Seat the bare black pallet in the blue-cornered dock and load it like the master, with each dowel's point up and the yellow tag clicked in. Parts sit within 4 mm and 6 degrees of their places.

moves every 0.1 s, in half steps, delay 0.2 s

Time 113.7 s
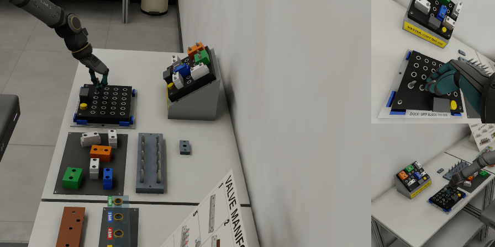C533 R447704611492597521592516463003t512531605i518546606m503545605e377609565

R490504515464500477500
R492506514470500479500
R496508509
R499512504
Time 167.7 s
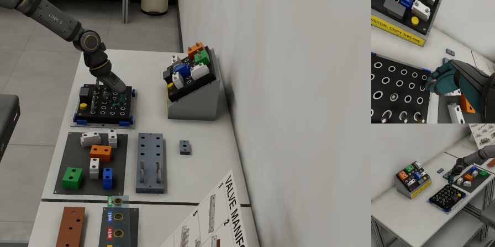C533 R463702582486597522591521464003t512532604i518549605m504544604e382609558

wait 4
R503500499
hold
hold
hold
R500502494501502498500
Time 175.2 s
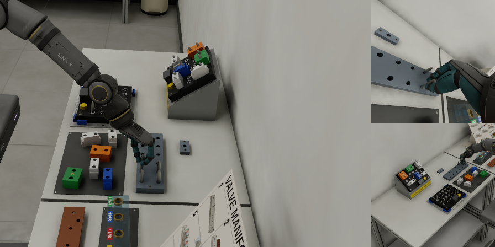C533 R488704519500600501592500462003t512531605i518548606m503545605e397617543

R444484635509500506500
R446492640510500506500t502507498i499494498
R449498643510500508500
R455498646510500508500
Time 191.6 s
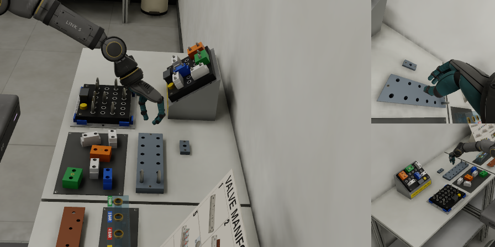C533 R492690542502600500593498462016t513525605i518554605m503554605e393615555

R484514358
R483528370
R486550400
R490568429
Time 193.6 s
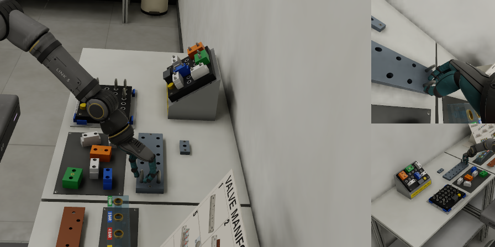C533 R490710507501600500593500462016t513525605i518554605m503554605e401622536

hold
Rt500506500i500495500m500495500
hold
Ri500495500m500495500
Rt500505500i500495500m500495500
Rt500501500m500495500
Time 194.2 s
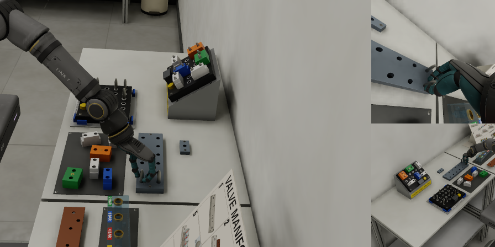C533 R489710507501600500593499462010t513529605i518551605m503551605e401622537

Ri500500499m500495500
Rt500503499i500497499m500499500
Rt501508497i500495498m500500499
R500492500t501508498
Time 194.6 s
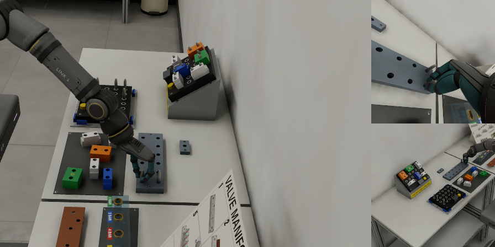C533 R489710507501600500593499462005t512530605i518548606m503545605e401622537

R500478500t501506498i499496499
R495464507502500501500t501505499
R488452523
R475454552505500504500i500495499
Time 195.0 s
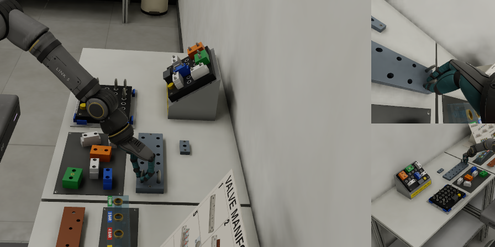C533 R489709507500600500593500462003t512532605i518548606m503546605e401621537

R461458586507500505500
R448470615509500506500
R443480632510500506500i499495498m500499500
R442490640510500508500t501506498i499494498
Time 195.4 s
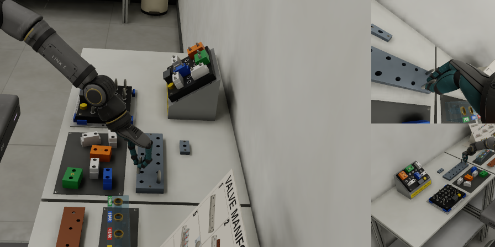C533 R486702513499600502593501462003t512532605i518548606m503546605e396617541

R446496644512500509500
R454498647512500509500
R459498650512500509500
R468498651512500509500
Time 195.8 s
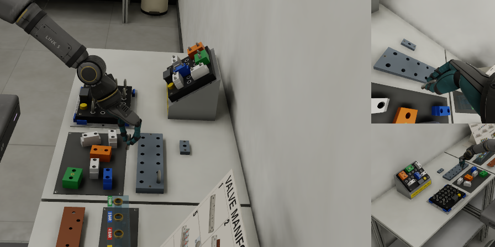C533 R477700535496600507592506462003t512532605i518548606m503546605e387611550

R473500653512500509500
R483500650512500507500
R489500646510500506500
R494502638510500506500
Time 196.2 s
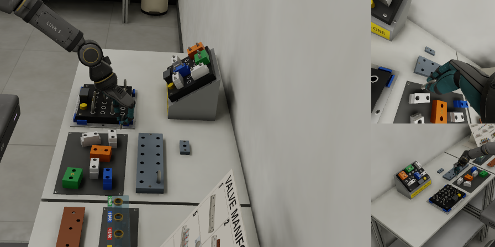C533 R471699559492599513592513463003t512532605i518548606m503546605e383609555

R499502631509500506500
R500504618509500506500
R503504607509500506500
R501510582
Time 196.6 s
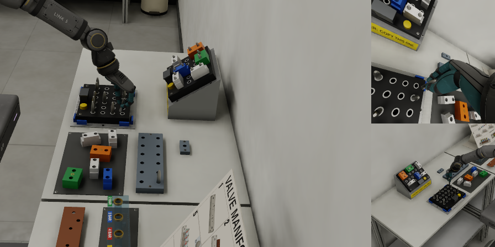C533 R469700581488598518591518463003t512532605i518548606m503546605e384611561

R503516553
R502518527
hold
hold
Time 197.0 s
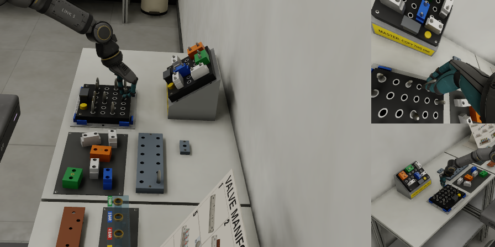C533 R469701596486597521591521464003t512532605i518548606m503546605e387613566

hold
hold
hold
hold
hold
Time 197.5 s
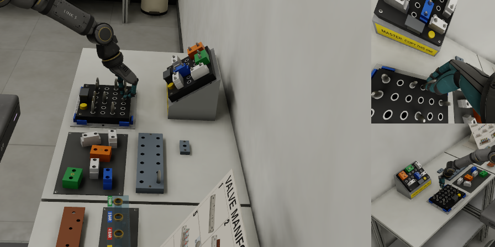C533 R470703598486597522591521464003t512532605i518548606m503546605e388614567

R501500496
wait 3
R500502496500502494500
R499504493502502490500
R499506491
R499506493499500493500
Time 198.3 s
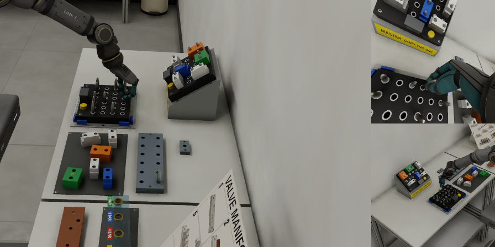C533 R470703597486597522591521464003t512532605i518548606m503546605e388614567

R498504499490500492500
R496502505479500487500e489502522
R491502512469500481500
R490504515464500477500
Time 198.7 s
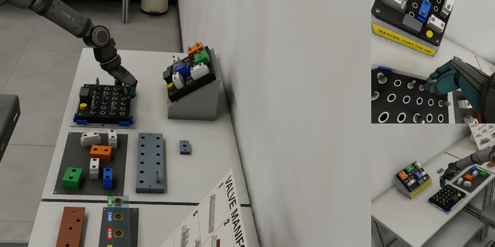C533 R470704596491597521592516463003t512532605i518548606m503546605e387613568

R492506514471500480500
R496508509482500486500t502506498
R499510504
R500512500
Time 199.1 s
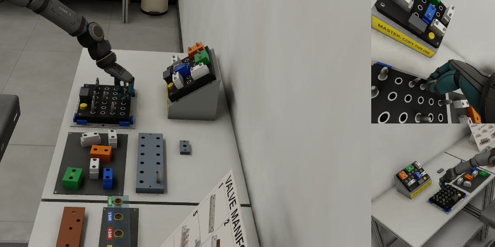C533 R469705598502600505592500462003t512532605i518548606m503546605e384614573

R500510500498500499500
hold
hold
hold
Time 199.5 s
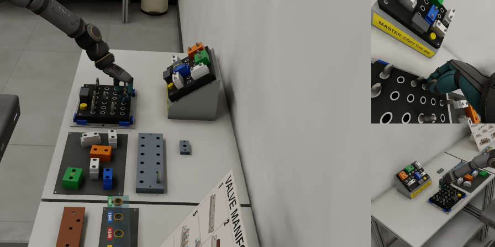C533 R468706598505600501592496462003t512532604i518548606m503545605e384615576

hold
Rt501503500i500497499
R501498498t500501500i500500501
R501496498t500499500i500501500m500501500
R501492498t500499499i500502499m500502500
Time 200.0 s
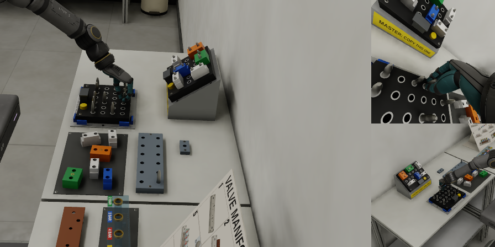C533 R468707599505600500592496462003t512531605i518548606m503545605e384615576

R501484498t500498499i500502499m500503500
R501470498t500497500i500503500m500504500
R502442494t500495500i500506500m500506500
R506418490t501496500i500504499
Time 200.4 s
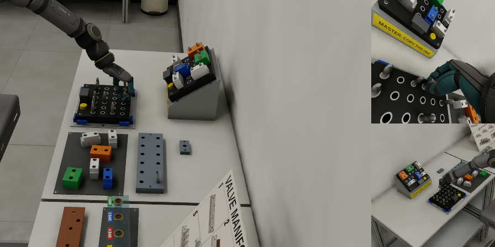C533 R468705599505600500592496462007t512529604i518550606m503548605e384615576

R516408470m500504500
R530416447
R544440416499500502500
R558464394
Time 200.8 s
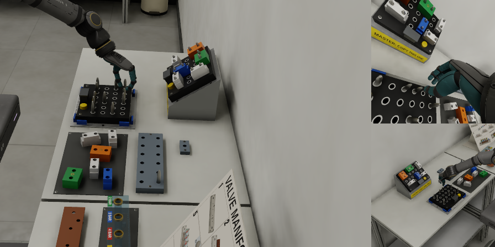C533 R470694596505600500592496462016t513525604i518554605m503553605e381612571

R564484377499500502500i500499500
R567494370
R564498366499500502500
R561500363
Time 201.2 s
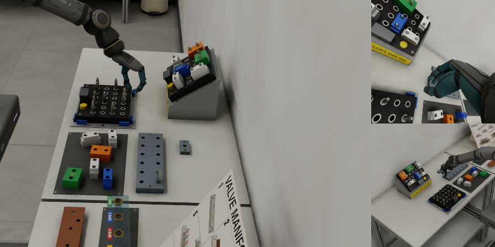C533 R478688581504600500592497462017t513525604i518554605m503554605e382611566

R556500361
R552500359499500502500
R546498359
R542500357
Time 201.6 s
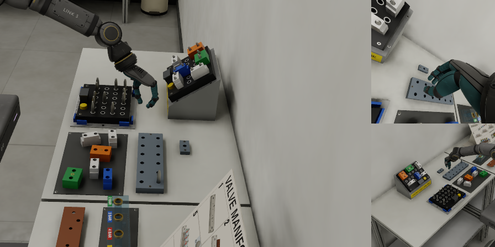C533 R488688560502600500593498462016t513525604i518553605m503554605e388613561

R538500356
R535500354502500501500
R528500354501500503500
R525504357
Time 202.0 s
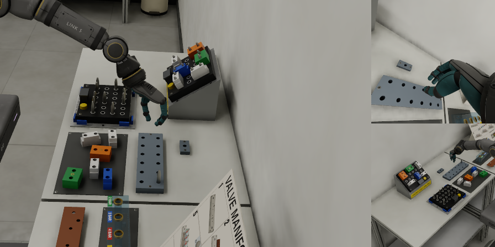C533 R495688538501600500593499462016t513525604i518553605m503554605e394615554

R521522373
R516544390
R512564421
R506578448
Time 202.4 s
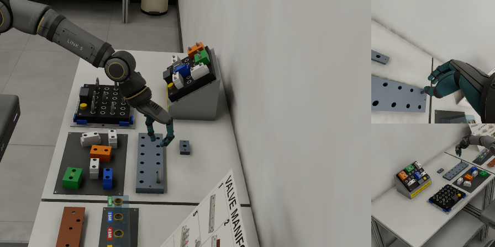C533 R499690516500600501593500462016t513525604i518553605m503554605e400620543

R504582474
R501580487
R500568496
R501552498
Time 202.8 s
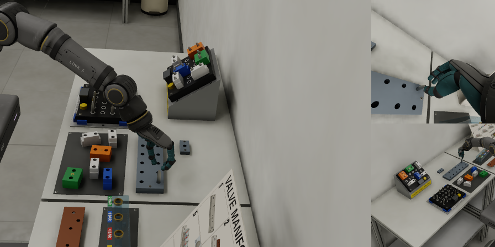C533 R500701508500600501593500462016t513525604i518553605m503554605e405625538

R500534500
hold
hold
hold
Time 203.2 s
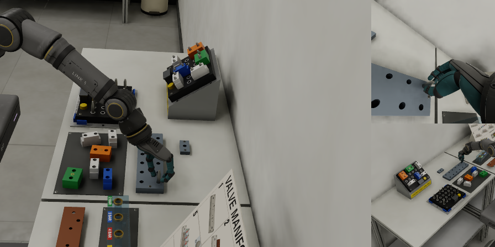C533 R501709507500600501593500462016t513525604i518553605m503554605e408628537

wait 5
R497498501
hold
hold
R500500500
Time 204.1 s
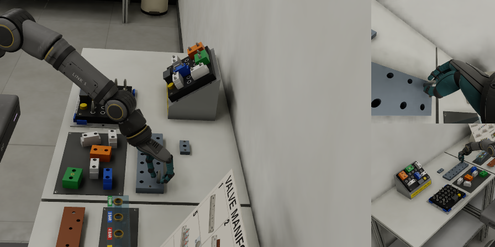C533 R500710507500600501593500462016t513525604i518553605m503554605e408629537

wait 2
Rt500504500i500497500m500495500
hold
Rt500504500i500496500
Rt500504500i500496500m500495500
Rt500504500i500496500m500495500
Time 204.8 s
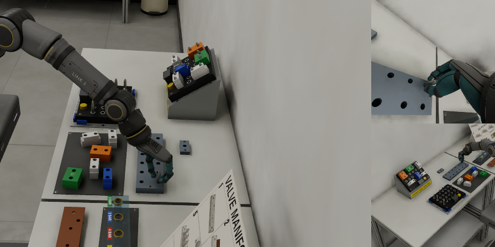C533 R500710508500600501593500462012t513527604i518551605m503551605e408629537

Rt500504500i500496500m500495500
Rt500499500i499501500m500495500
Rt500504499i499498499m500500499
Ri499497499
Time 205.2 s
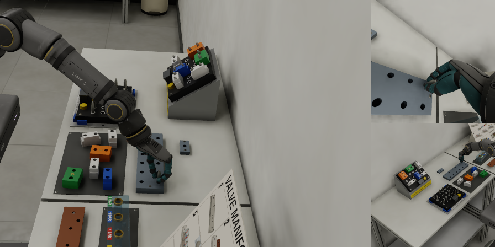C533 R500710508500600501593500462004t513530605i518548605m503545605e408629537

Rt500506499i500496499m500501500
R500492500m500499500
R501478498t501504499
R495464507
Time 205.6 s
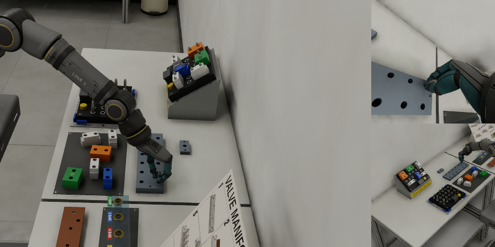C533 R500710508500600501593500462004t513531605i518549605m503545605e408629537

R486452520501500503500
R469452546505500504500
R448458576507500505500
R431470602510500506500
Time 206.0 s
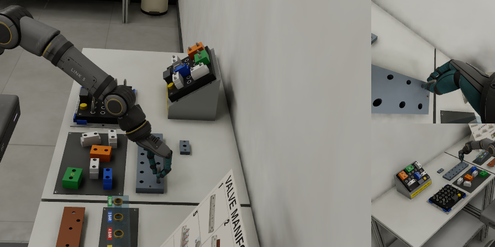C533 R500706508500600501593500462003t513531605i518548605m503544605e406626538

R422480620512500509500
R423490628512500509500t500505499i499495499
R427496634513500510500t501506498
R433498639513500510500
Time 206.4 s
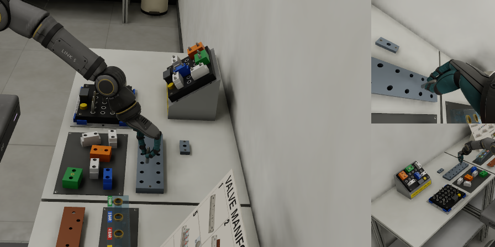C533 R490700522498600505593504462003t513531605i518548605m503544605e398618544

R440500644513502510500
R450500646513500510500i500494498
R459500645512500509500
R466500637512500509500t500504499i500495498
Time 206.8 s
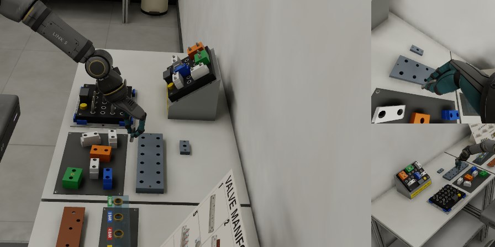C533 R479700544493599511592511463003t513532604i517548606m503544605e389612552

R473502631512500507500
R480504619510500506500
R485506608509500506500t501505498
R488510584507500505500t501505499
